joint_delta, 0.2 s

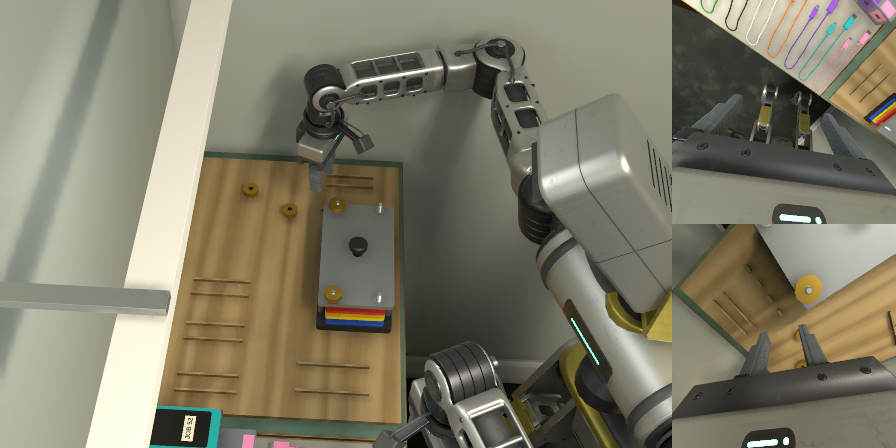R joints 77 103 -80 98 -87 87 38, 288 -559 927, 0 0 -100, 67 74 0, 41. L joints 109 30 -82 111 -68 100 -95, 347 75 1076, 0 0 -100, 0 -100 0, 110. Torso joints 382. Base. Camera 655 486 2103, -23 -60 -76, -95 31 4

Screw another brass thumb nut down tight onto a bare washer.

R492491499468500493387500 B500500500
